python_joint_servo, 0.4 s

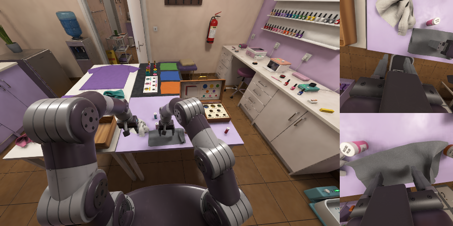R joints -22 44 12 82 0 42 22, 495 -11 840, 0 0 -100, 0 -100 0, 80. L joints 0 8 19 106 1 39 -1, 437 190 971, 13 -1 -99, 1 -100 1, 45. Torso joints 645. Base. Camera 24 -4 1523, 70 -4 -71, -6 -100 0
right.servo_j([-0.390, 0.772, 0.201, 1.434, -0.004, 0.733, 0.388])
right.gripper.move(0.080)
left.servo_j([0.007, 0.137, 0.325, 1.857, 0.012, 0.688, -0.009])
left.gripper.move(0.045)
torso.move(0.645)
base.move(0.000, 0.000, 0.000)

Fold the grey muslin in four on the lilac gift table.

right.servo_j([-0.391, 0.787, 0.212, 1.432, -0.004, 0.708, 0.390])
left.gripper.move(0.046)
